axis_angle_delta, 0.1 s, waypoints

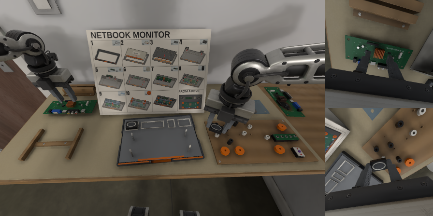R 372 -156 906, 0 0 -100, -39 -92 0, 39. L 469 406 906, 0 0 -100, 9 -100 0, 41. Base. Head 4 47. Camera 120 5 1253, 68 4 -73, 7 -100 0

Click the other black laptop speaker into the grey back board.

right position: 2.6 7.1 -0.1; rotation: 0.01 -0.02 1.00 21.3; gripper: 2.9
left position: 0.0 0.0 0.0; rotation: 0.37 0.34 0.86 0.2
base: 0.0 0.0 0.0
head: -0.3 0.0
